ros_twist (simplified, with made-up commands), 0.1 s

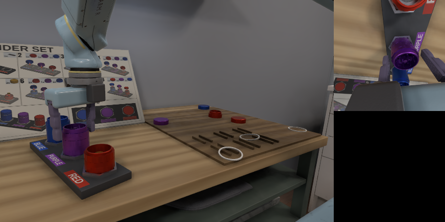R 547 337 69, 0 0 -100, -39 92 0, 63. Base. Camera 73 430 206, 83 -51 -21, -52 -85 2

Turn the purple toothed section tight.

twist: {linear: {x: 0.050, y: 0.044, z: 0.004}, angular: {x: 0.03, y: 0.09, z: 2.11}}
gripper: {position: 0.063}
cmd_vel: {linear: {x: 0.000, y: 0.000}, angular: {z: 0.00}}
